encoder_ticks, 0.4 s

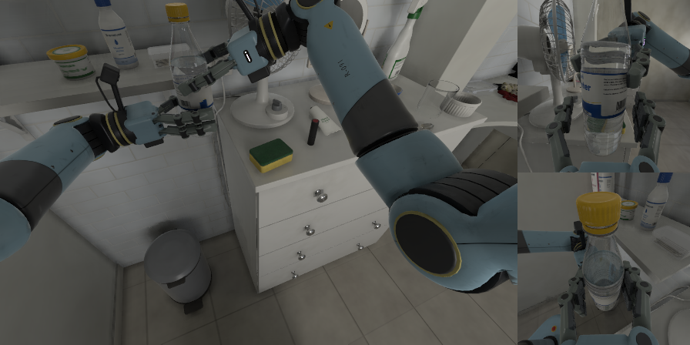R joints 22 1 95 -123 82 -55, 556 -58 1164, 37 82 -44, 91 -41 -1, 56. L joints 38 -8 36 90 -83 74, 555 -78 1113, 2 -100 8, -100 -2 0, 92. Torso joints 654. Head -21 46. Camera 146 -30 1334, 64 -25 -72, -37 -93 0
2295,2058,3131,648,2986,1426,56,2485,1952,2455,3070,1103,2887,92,654,1804,2572

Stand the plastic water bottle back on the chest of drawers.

2275,2115,3155,696,2952,1432,45,2460,2017,2500,3104,1052,2910,92,654,1804,2572
